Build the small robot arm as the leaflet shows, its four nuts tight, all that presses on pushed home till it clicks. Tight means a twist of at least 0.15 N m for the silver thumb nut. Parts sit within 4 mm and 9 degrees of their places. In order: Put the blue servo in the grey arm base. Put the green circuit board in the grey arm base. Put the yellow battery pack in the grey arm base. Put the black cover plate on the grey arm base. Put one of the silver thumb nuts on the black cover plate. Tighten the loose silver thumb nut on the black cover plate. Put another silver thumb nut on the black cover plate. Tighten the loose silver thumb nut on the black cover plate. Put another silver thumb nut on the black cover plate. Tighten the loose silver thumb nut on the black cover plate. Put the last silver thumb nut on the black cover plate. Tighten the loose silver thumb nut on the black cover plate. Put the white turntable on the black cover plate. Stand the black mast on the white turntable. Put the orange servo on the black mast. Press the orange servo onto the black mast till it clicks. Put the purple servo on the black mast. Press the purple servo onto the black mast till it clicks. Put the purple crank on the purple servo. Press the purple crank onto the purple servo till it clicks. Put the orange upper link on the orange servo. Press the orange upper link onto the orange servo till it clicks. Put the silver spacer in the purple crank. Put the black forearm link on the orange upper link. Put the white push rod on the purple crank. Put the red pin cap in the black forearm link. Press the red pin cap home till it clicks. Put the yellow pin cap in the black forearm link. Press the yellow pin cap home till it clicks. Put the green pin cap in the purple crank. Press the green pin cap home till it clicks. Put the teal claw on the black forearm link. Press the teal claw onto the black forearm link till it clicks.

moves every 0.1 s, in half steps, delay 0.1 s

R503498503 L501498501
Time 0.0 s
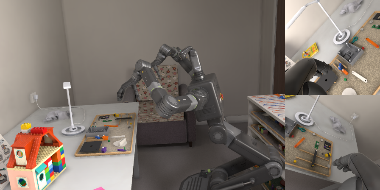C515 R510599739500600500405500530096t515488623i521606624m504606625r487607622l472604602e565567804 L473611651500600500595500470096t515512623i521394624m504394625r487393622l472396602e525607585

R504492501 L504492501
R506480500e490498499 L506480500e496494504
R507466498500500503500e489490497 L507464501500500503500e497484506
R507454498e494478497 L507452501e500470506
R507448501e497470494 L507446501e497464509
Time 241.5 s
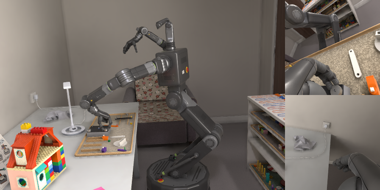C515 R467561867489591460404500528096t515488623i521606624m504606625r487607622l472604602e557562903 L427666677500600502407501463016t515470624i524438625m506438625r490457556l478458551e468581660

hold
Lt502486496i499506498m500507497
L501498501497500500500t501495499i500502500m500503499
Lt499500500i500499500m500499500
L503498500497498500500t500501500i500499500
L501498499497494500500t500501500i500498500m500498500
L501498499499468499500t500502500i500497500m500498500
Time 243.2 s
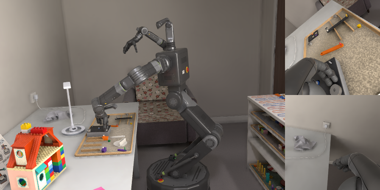C515 R467560867489591460404500528096t515488623i521606624m504606625r487607622l472604602e557562903 L428666676502600501513501401034t514478624i524429625m506428625r490459564l478460558e490576646

L501498501500414500500r500501501
L501498501500422500500
L501498501500432500500
L499498501500442500500l500501501
L500496503500464500500
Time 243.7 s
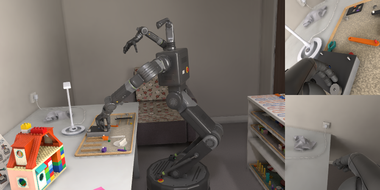C515 R468560867489591460404500528096t515488623i521606624m504606625r487607622l472604602e557562903 L428666676502600503571500430034t514478624i524429625m506428625r490460566l479460559e502571641

hold
L499498501
L499500501500500500500
Lt501495500i500504500m500505500
L500498503
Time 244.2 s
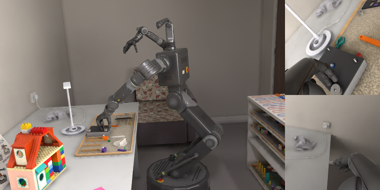C515 R468560867489591460404500528096t515488623i521606624m504606625r487607622l472604602e557562903 L428666676502600503585500447034t514478624i524429625m506428625r490460566l479461560e502568641

Li500504500m500505500
Lt500496500i500504500m500505500
Li500504500m500505500
Lt500497500i500504500m500505500
Lt500496500i500502500m500501500
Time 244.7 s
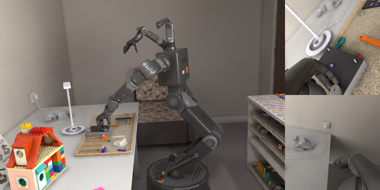C515 R468560867489591460404500528096t515488623i521606624m504606625r487607622l472604602e557562903 L428666677502600503585500447021t515471624i524435625m506436626r490460566l479461560e502568641

Lt500495498i499502499m500503498l500499499
Lt501488496i499505498m500506497r500500497l501500498
Lt502483494i498508497m500509496l501500497
Lr500500497l501500497
Li499508498m500509496r500500497
Lr500500497l501500497
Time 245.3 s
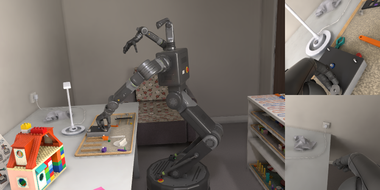C515 R467560867489591460404500528096t515488623i521606624m504606625r487607622l472604602e557562903 L428666677502600503585500447017t515469623i523436625m506437625r490460563l479461556e502568641

Lr500500497
hold
Lr500499497l500500498
L501498501500512500500
L501498501501528501500
L501498501501538501500r499499499l500499499
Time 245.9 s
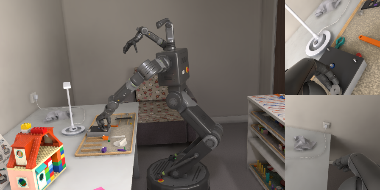C515 R467560867489591460404500528096t515488623i521606624m504606625r487607622l472604602e557562903 L428666676502600503583500445017t516469623i524437625m507437625r491460558l479461553e502569641

L501498501501540501500
L501498501499540501500
L501496501499538501500t500485496m499509497r500499499l500499499
L501496501501538501500
L501496501501538501500
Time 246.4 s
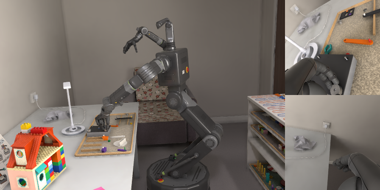C515 R467560867489591460404500528096t515488623i521606624m504606625r487607622l472604602e557562903 L428666676501600503560502420017t516469623i524437625m506437625r490459557l479460552e500573642

L501498501501540501500t500485495r500498499l500499500
L501498501499540501500
L501498501499538501500
L501498501500538500500
L501498501500538500500
